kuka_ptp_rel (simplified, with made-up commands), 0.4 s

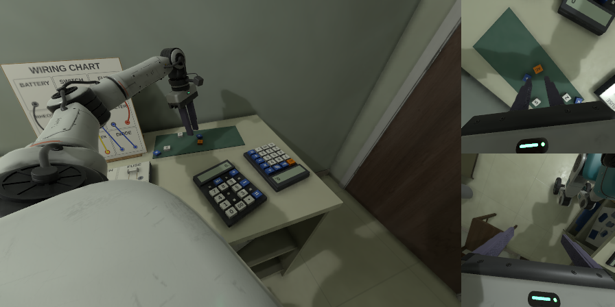R joints 12 128 16 99 -46 108 -162, 300 -410 325, 0 0 -100, 0 100 0, 128. L joints 65 82 -53 70 -91 99 -73, 400 613 65, 5 -10 -99, -87 -50 1, 35. Torso joints 257. Base. Head 49 40. Camera 126 64 436, 51 57 -64, 75 -66 0

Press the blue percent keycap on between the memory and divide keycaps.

R: PTP_REL {A1 0.06, A2 -0.03, A3 -0.02, A4 0.02, A5 -0.01, A6 0.02, A7 0.01}
L: PTP_REL {A1 6.39, A2 -10.88, A3 -0.67, A4 -22.17, A5 -14.40, A6 0.53, A7 -4.95}
